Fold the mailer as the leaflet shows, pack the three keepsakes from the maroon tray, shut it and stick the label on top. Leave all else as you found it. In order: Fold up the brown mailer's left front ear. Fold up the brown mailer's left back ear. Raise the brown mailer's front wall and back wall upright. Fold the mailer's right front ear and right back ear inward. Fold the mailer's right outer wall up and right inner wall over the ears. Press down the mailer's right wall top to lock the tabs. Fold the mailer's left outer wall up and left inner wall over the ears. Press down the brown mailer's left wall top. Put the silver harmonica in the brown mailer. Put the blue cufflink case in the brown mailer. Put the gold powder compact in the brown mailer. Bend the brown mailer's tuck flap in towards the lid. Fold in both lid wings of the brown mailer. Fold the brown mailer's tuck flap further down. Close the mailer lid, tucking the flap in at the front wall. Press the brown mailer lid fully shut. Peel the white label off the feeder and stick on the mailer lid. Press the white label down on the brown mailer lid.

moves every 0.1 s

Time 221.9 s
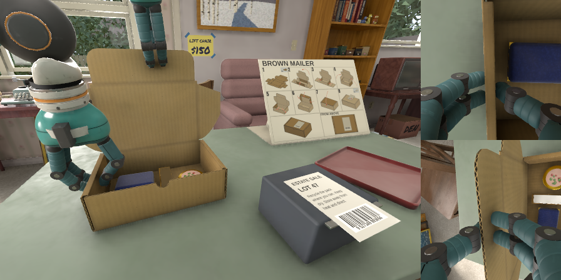C523 R469496343495591542529542414000t500492645i512507646m488509646e545452307 L446549313495598517597500526005t500511644i512488646m488490646e391474259

R499517504508500502500
R499523505517500505500i500494498m500493498
R499526506523500507500i500497499m500495499
R498526508525500508500e511516503
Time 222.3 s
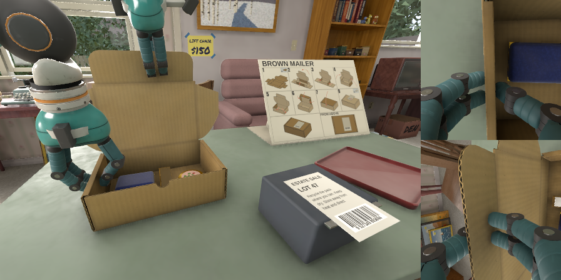C523 R468501346488578562525562426000t500490646i512505644m488507645e549456308 L446549313495598517597500526005t500511644i512488646m488490646e391474259

R497528510526500509500e506520503
R496529511526499509500
R496529511525499508500
R497529509520500507500i500496498m500496499
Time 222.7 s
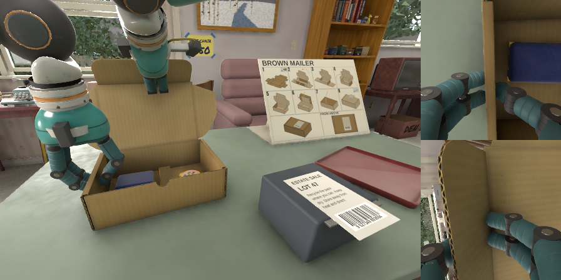C523 R465508352479546587515589457000t500487647i512503644m488502643e550465309 L446549313495598517597500526005t500511644i512488646m488490646e391474259

R496528504514500505500e483503498
R500519499i500498499e480475497
R502504490494499498500t500521491i500499500e493470498
R505494481484499494500e506473498
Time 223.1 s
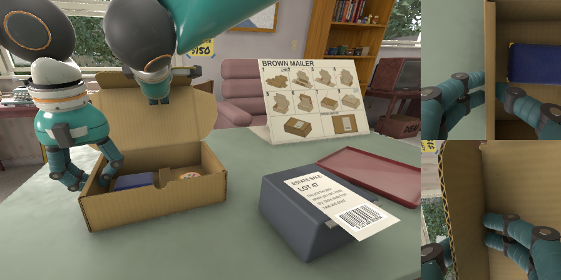C523 R466511353478535591511594466000t500485648i512500642m488500643e546459308 L446549313495599517597500526005t500511644i512488646m488489646e391474259

R507487475480499493500e511471497
R508485472479499493500t500510497
R507485473480499493500t500498500i500499499
R506487478484500494500t500496500i500499499m500499499 Lt500492496
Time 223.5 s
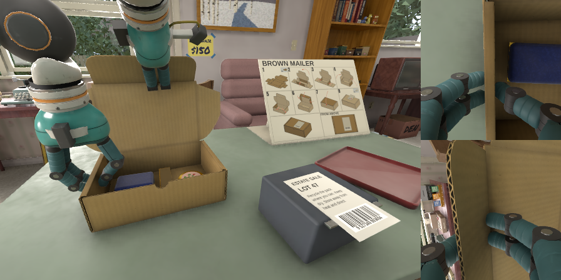C523 R469505341483562576521578441000t500487647i512503644m488503644e550448306 L446549313495598517597500526005t500511644i512488646m488489646e391474259

R504489485489500496500t500495500i500501499m500500499
R503494491493500498500t500498500i500499499m500499499
R502497495496500499500t500498500i500501500m500501500
R501498495497500499500t500494499i500510502m500510502 Lt500490496m500508496
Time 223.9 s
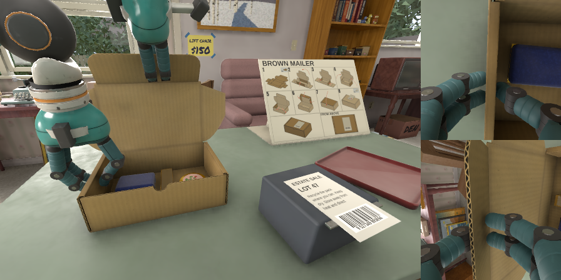C523 R471502336485571569523570433004t500482647i512502642m488502643e552444306 L446549313495598517597500526005t500511644i512489646m488489646e391474259

R502498493t500495498i500513503m500513503
R503496491498500499500i500513503m500513503 Lt500495498i500504498m500504498
R505494488t500499499i500510502m500510502 Lt500500499i500500501m500500501
R505492486498500500500t500498499i500509501m500509501 Lt500502500i500499500m500499500
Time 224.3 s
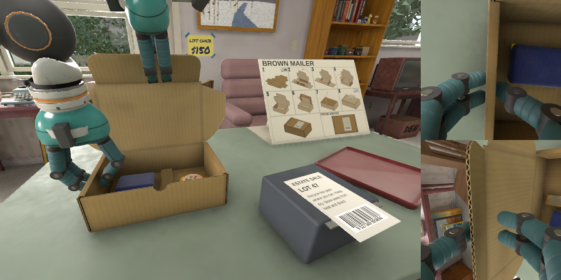C523 R472500332486573567524568431023t500476646i512516646m488516646e553442305 L446549313495598517597500526007t500512644i512488646m488488646e391474259

R505492484498500500500 Lt500503500i500497500m500497500
R505493486e501491497
R504494488499500499500m500502500
R510495494496498501500t500499500i500503501m500503501 L500496500500500499500t500506500i500494500m500493500
